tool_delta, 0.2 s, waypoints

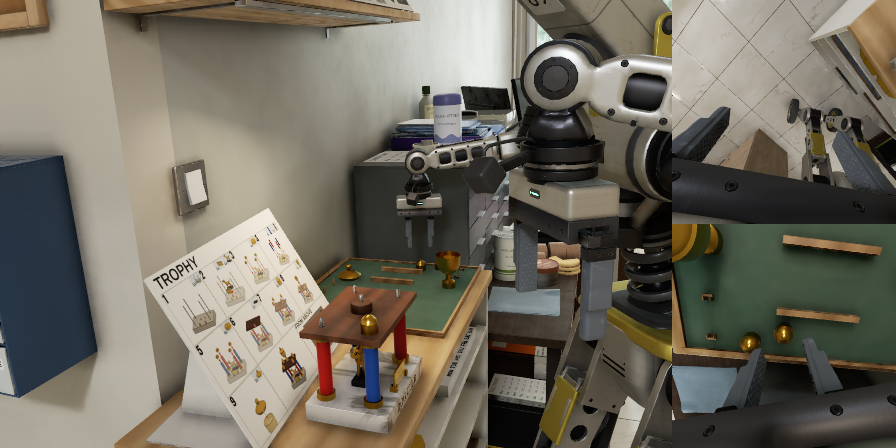R 186 451 1492, 0 100 0, -100 0 7, 41. L 196 230 542, 0 100 0, -18 0 98, 110. Base. Camera 535, -2 25 97, 100 6 0

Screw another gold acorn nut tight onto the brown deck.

R499499509 L500500500 B500500500
